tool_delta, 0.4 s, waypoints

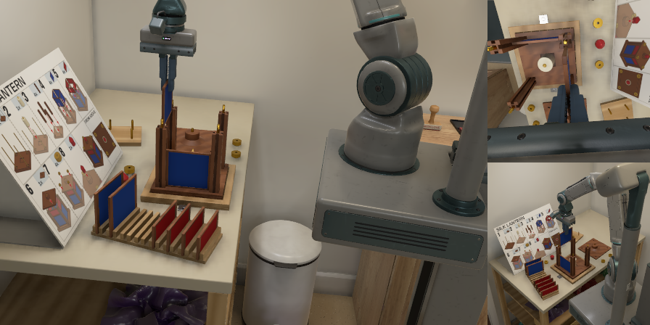R -135 377 1117, 0 100 0, -100 0 6, 4. Base. Camera 619, 4 44 90, 100 -8 0

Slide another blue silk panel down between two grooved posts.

R500500573500500500496 B500500500
